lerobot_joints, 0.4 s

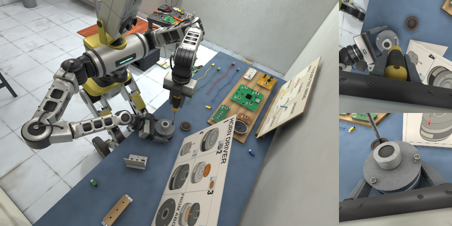R joints 83 55 -101 130 -152 32 58, 440 -51 804, 57 65 -50, 75 -66 0, 92. L joints 123 4 -100 65 -57 97 -8, 455 -18 991, 0 0 -100, 93 37 0, 32. Torso joints 238. Base. Camera 749 -440 1538, -39 51 -77, 71 69 10
{"right_j1.pos": 83.2, "right_j2.pos": 55.4, "right_j3.pos": -101.3, "right_j4.pos": 129.6, "right_j5.pos": -152.5, "right_j6.pos": 31.8, "right_j7.pos": 58.0, "right_grip.pos": 84, "left_j1.pos": 123.3, "left_j2.pos": 3.7, "left_j3.pos": -100.1, "left_j4.pos": 65.4, "left_j5.pos": -56.9, "left_j6.pos": 97.3, "left_j7.pos": -7.5, "left_grip.pos": 29, "t1.pos": 237.9, "forward.pos": 0.0, "left.pos": 0.0, "turn_left.pos": 0.0}

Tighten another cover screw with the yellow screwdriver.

{"right_j1.pos": 83.0, "right_j2.pos": 55.3, "right_j3.pos": -101.3, "right_j4.pos": 129.5, "right_j5.pos": -152.7, "right_j6.pos": 31.7, "right_j7.pos": 58.0, "right_grip.pos": 80, "left_j1.pos": 118.9, "left_j2.pos": 4.8, "left_j3.pos": -93.1, "left_j4.pos": 66.5, "left_j5.pos": -63.0, "left_j6.pos": 100.7, "left_j7.pos": -61.2, "left_grip.pos": 16, "t1.pos": 238.4, "forward.pos": 0.0, "left.pos": 0.0, "turn_left.pos": 0.0}
